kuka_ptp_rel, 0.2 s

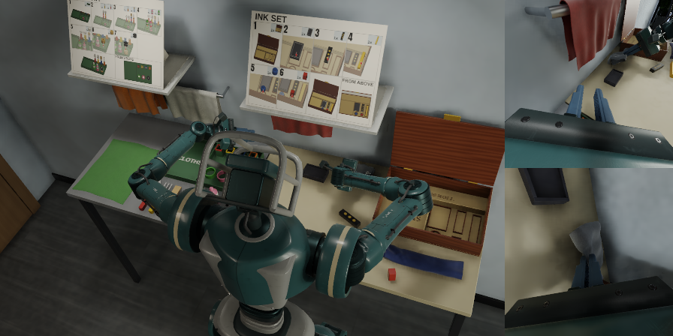R joints 82 25 -111 92 32 -60 4, 592 -91 64, 70 0 -72, 72 -1 70, 3. L joints 50 62 -55 78 136 -47 -90, 579 296 172, 50 -77 -40, -87 -44 -24, 20. Torso joints 429. Base. Camera -568 -419 1512, 56 36 -75, 39 -91 -15

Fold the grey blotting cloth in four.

R: PTP_REL {A1 -0.87, A2 0.16, A3 -0.70, A4 1.23, A5 -0.83, A6 -0.62, A7 1.41}
R: GRIP(0.0)
